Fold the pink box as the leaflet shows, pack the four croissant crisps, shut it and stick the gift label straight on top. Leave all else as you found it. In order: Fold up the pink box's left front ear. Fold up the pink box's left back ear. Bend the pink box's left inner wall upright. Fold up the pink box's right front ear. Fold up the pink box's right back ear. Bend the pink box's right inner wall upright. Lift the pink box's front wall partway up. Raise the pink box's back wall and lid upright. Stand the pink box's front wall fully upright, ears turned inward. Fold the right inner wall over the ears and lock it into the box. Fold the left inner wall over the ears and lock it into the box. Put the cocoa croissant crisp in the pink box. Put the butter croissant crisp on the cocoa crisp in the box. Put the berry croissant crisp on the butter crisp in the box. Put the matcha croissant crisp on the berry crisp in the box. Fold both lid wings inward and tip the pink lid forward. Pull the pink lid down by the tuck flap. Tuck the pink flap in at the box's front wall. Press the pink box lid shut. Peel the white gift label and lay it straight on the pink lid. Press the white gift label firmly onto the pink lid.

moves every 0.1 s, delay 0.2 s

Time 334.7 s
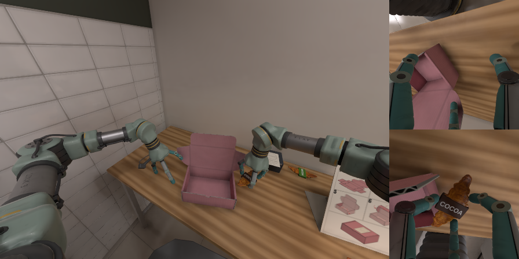C532 R558624343500600500560500420065t500459647i536520647m465520646e596550283 L466624355537593494408537516142t500582647i571459647m429459646e387565317

R454499497500524500500
R455499496500525500500
R454498496500525500500
R455498496500525500500
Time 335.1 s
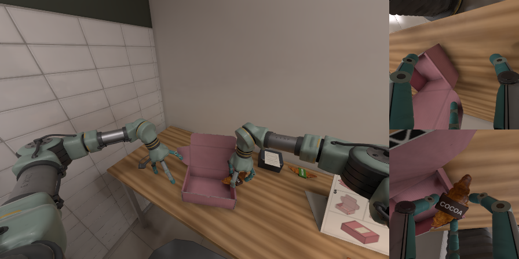C532 R542624342500600500536500407065t500459647i536520647m465520646e588551288 L466624355537593494408537516142t500582647i571459647m429459646e388565317

R454498497500524501500
R454499497500524501500
R454499497500524501500
R457499497500523500500
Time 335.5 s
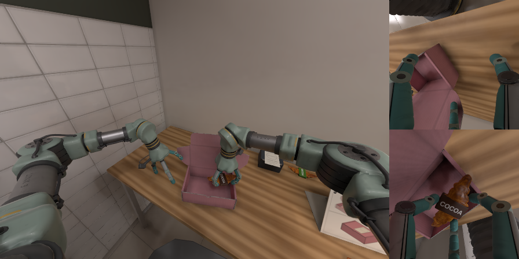C532 R529624342500600500512500401065t500459647i536520646m465520646e578552292 L466624355537593494408537516142t500582647i571459647m429459646e388565317

R470498497500516500500
hold
R496498498501503500500
hold
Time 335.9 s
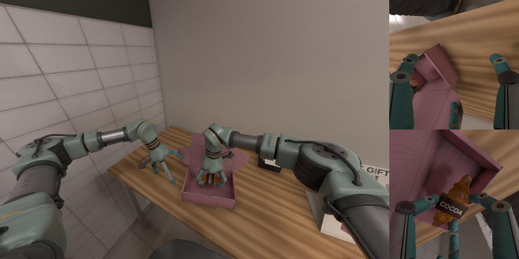C532 R514624341500600500484500401065t500459647i536520646m465519646e567554295 L466624355537593494409537516142t500582647i571459647m429459646e388565317

hold
Rt500506499i495497499m503496499
R502506501
R503519506
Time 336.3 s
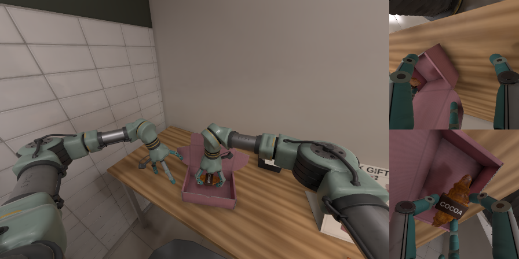C532 R513624341500600500483500401065t500459647i536520646m465519646e566554296 L466624355537593494408537516142t500582647i571459647m429459646e388565317

R503532508
R502540506
R502543502
R501544499
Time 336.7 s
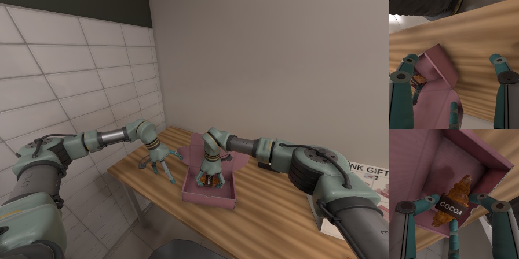C532 R514631344500600500483500401065t500460647i536520646m465519646e565558296 L466624355537593494409537516142t500582647i571459647m429459646e388565317

R500539498
R500529498e493525498
R500520498e494520498
R501514498500500500500
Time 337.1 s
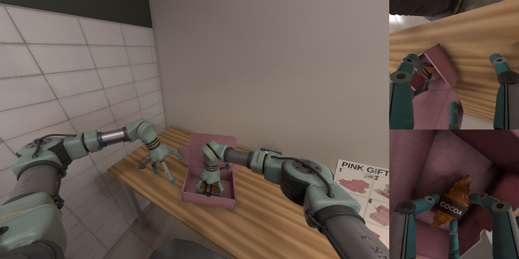C532 R514645344500600500483500401064t500460647i536520646m465519646e563567296 L466624355537593494408537516142t500582647i571459647m429459646e388565317

R501511498t500503499i498498499m502499499
Rt500499500i500500501m500500501
Rt500498500i501501500m499501500
Rt500497500i503501500m497501500
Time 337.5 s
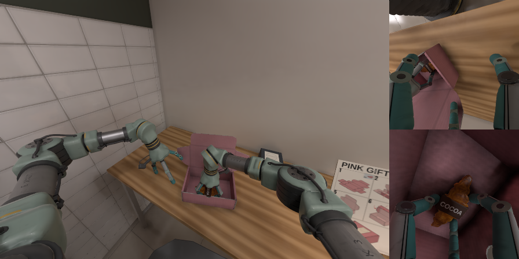C532 R514651344500600500483500401065t500460647i536520646m465519646e562573295 L466624355537593494409537516142t500582647i571459647m429459646e388565317

Rt500496500i504502500m496502500
Rt500494500i507504500m494504500
Ri507504500m494504500
Ri507504500m494504500
Ri505503500m496504500
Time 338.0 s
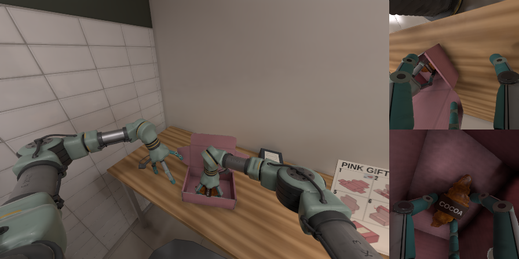C532 R514651344500600500483500401073t500455647i539522646m462521646e562574295 L466624355537593494408537516142t500582647i571459647m429459646e388565317

Rm497503500
R501491498
R501477498i500501500m500501500
R500462498i498499500m502499500
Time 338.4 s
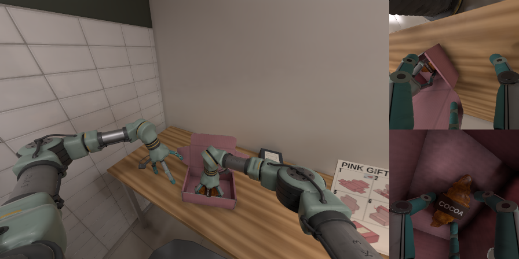C532 R514651344500600500483500401083t500452647i544525646m457525646e562574295 L466624355537593494409537516142t500582647i571459647m429459646e388565317

R500452496i497498500
R500448495i497498500m502498500
R500447494
R511456489500501500500t500493500i505503500m495502500
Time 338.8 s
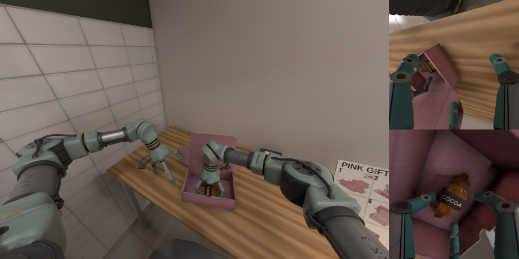C532 R514642344500600500483500401083t500452647i544525646m457525646e564567296 L466624355537593494409537516142t500582647i571459647m429459646e388565317

R530473479500503500500i505503500
R550488469500505500500m495503500
R560497464500507500500
R563499462499507500500
